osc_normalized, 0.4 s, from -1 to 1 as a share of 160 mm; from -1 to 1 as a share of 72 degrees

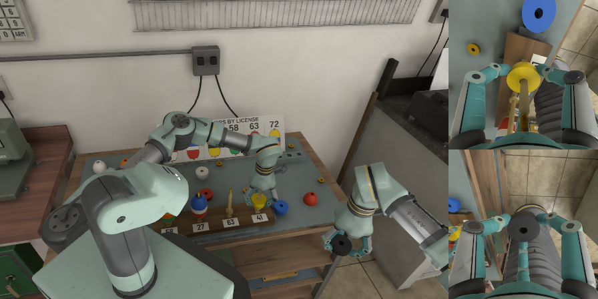R 450 -278 228, 0 0 -100, -96 -28 0, 48, tips 0 -32 146, 28 16 146, -28 16 146. L 561 13 109, 0 0 -100, 0 -100 0, 51, tips 0 34 146, 28 -17 146, -29 -16 146. Base. Camera -85 -223 890, 66 40 -63, 54 -84 3

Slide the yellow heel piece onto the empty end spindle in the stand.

[0.051, 0.129, -0.004, 0.000, 0.000, 0.000, 0.54, 0.000, 0.000, 0.000, 0.000, 0.000, 0.000, 0.000, 0.000, 0.000, -0.003, 0.001, 0.149, 0.000, 0.000, 0.006, 0.00, 0.000, 0.089, 0.003, 0.078, -0.046, 0.003, -0.070, -0.044, 0.002, 0.000, 0.000, 0.000]
